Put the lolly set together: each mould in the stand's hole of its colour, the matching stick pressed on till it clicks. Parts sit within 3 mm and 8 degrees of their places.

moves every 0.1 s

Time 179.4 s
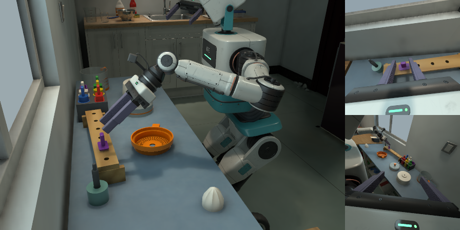C525 R508553652449542425415489552128e584585717 L449602446428565475467500594046e568578450

hold
L498508500
L495517498
L494522497
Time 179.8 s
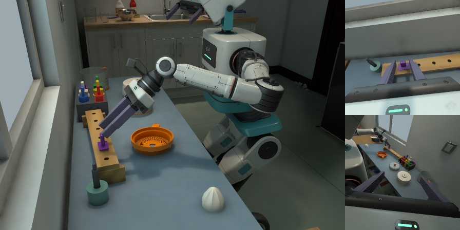C525 R508553652449542425415489552128e584585717 L447607445429565475467500594046e568579450

L494522498500500500460
L494519498500500500460
L495515498500500500460
L498508499
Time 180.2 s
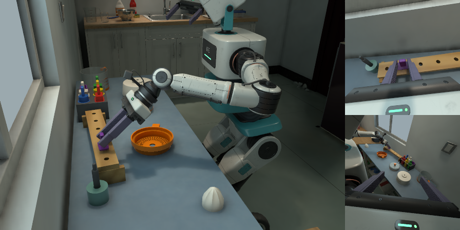C525 R508553652449542425415489552128e584585717 L445615444429565475467500594024e567581450

L500502500500500500466
L500500500
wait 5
L500486500
L500471500
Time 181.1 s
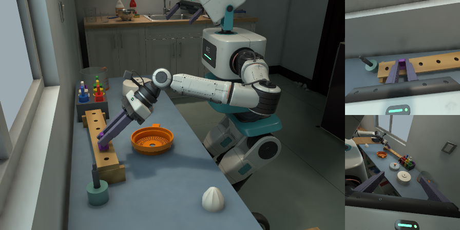C525 R508553652449542425415489552128e584585717 L445612444428565475467500594021e567581450

Re500499500 L500457501e493489501
L500450501e489486502
L499447504
L496449511
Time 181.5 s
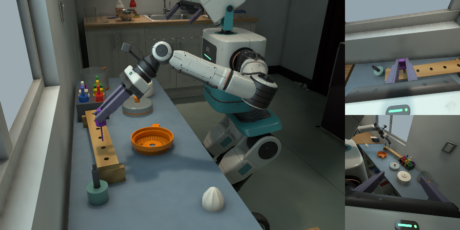C525 R508553652449542425415489552128e584585717 L445591445429565475467500594021e562575451

L493457523
L489466536
L486479544500501500500
L485491549
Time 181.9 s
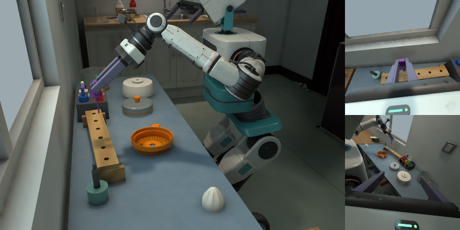C525 R508553652449542425415489552128e584585717 L441576460429566475467500595021e550570455

L485498551500501501500e474491512
L484499552e474489514
L484500552500502500500
L484501552
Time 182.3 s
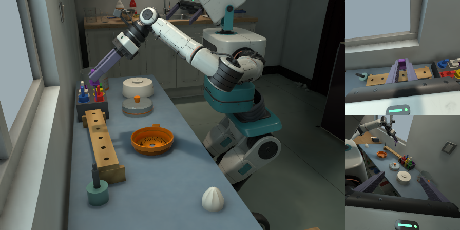C525 R508553652449542425415489552128e584585717 L434576483428565476469500595021e538566461

L484500551
L483499551500501500500
L482500551500502501500
L481500550
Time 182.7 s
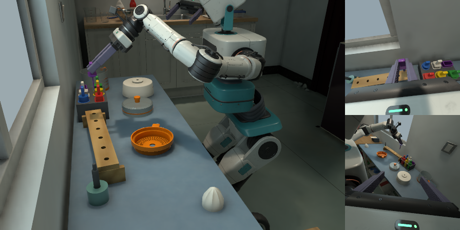C525 R508553652449542425415489552128e584585717 L426575505427565477470500595021e524562472

L482500550500501500500
L482500551500502500500
L482500551
L482500550
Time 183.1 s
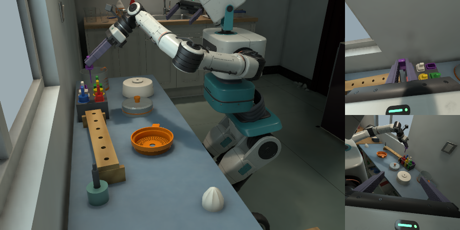C525 R508553652449542425415489552128e584585717 L418576528427565479472500596021e512559489

L483500549500501501500
L485500545
L489501533
L493503520
